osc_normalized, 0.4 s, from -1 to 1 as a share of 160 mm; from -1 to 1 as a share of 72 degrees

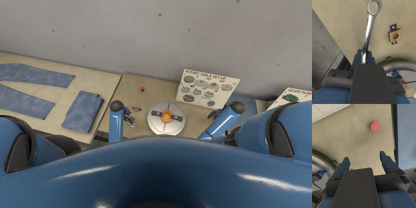R 295 -461 136, 0 0 -100, -42 -91 0, 93. L 342 209 114, -1 -1 -100, 69 -73 1, 18. Base. Camera 91 -3 890, 42 -2 -91, -5 -100 0

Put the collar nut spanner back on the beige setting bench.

[0.000, 0.000, 0.000, 0.000, 0.000, 0.000, -0.97, -0.039, 0.429, -0.376, 0.001, -0.004, 0.312, 0.99, 0.000, 0.000, 0.000]
